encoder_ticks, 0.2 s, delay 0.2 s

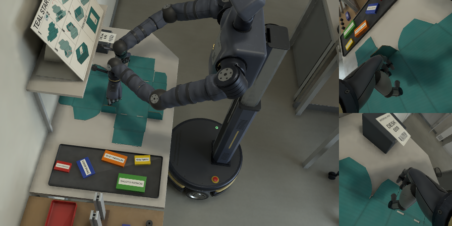R joints 59 17 -81 61 47 -92 137, 586 -157 31, 0 24 -97, 1 -97 -24, 22, tips 17 21 106, 17 73 108, 6 43 74, -10 40 66, -21 39 59. L joints 52 1 -62 51 33 -95 133, 585 49 30, 0 -35 -94, 1 -94 35, 22, tips 17 -21 106, 17 -73 108, 6 -43 74, -10 -40 66, -22 -40 59. Torso joints 774. Base. Camera 329 1092 1531, -3 -55 -83, -99 -10 10
2719,2240,1127,2746,2588,998,3605,22,17,21,106,17,73,108,6,43,74,-10,40,66,-21,39,59,2637,2062,1346,2629,2419,963,3560,22,17,-21,106,17,-73,108,6,-43,74,-10,-40,66,-22,-40,59,774,0,0,2048

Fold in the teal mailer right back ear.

2706,2218,1105,2692,2560,1011,3599,22,17,21,106,16,72,108,6,43,74,-10,40,66,-21,40,59,2645,2024,1295,2529,2427,1023,3562,22,17,-21,106,17,-72,108,6,-43,75,-9,-40,66,-21,-40,60,773,0,0,2048
